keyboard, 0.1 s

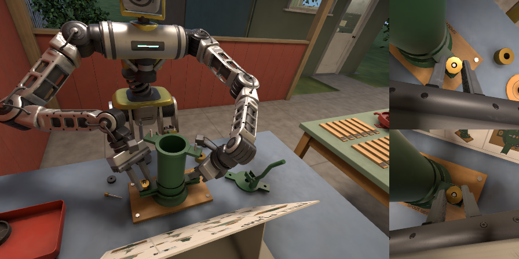R -102 486 376, 46 82 -34, -59 0 -81, 27. L 54 486 433, -47 82 32, 56 0 83, 27. Base. Camera 570, 6 58 81, 99 -11 0

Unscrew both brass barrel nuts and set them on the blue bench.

R> q10 x27 L> q10 x27
